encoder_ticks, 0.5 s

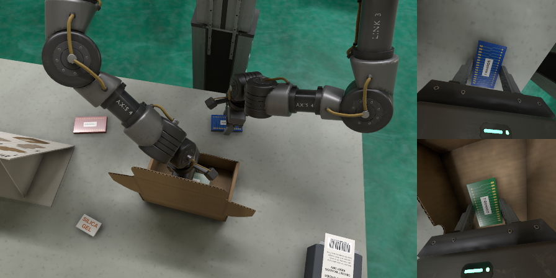R joints 58 -2 -116 64 -45 -15 66, 430 19 20, 1 17 -99, 100 -2 0, 55. L joints 37 21 -107 104 -46 -54 74, 217 82 17, 3 -17 -98, -98 -21 0, 60. Torso joints 939. Base. Camera 721 106 943, -42 -7 -90, -22 97 3
2713,2023,730,2773,1533,1882,2800,55,2473,2291,833,3232,1530,1433,2890,60,939,0,0,2048

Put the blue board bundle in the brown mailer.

2721,2028,736,2792,1523,1875,2810,68,2472,2294,831,3230,1544,1435,2878,42,939,0,0,2048
